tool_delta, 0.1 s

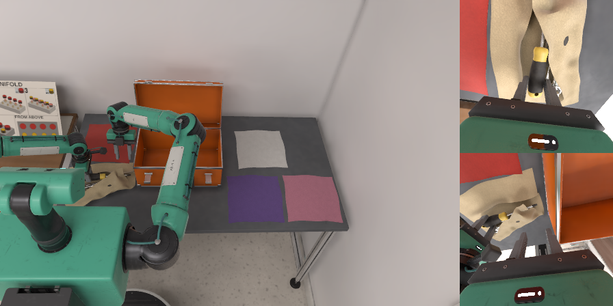R -369 1166 920, 0 94 -33, 100 1 3, 40. L -535 1282 890, 1 100 -5, 13 -5 -99, 33. Base. Camera 1329, 6 77 64, 100 -8 0

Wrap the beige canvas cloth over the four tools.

R500500500 L500502499501500500467 B500500500
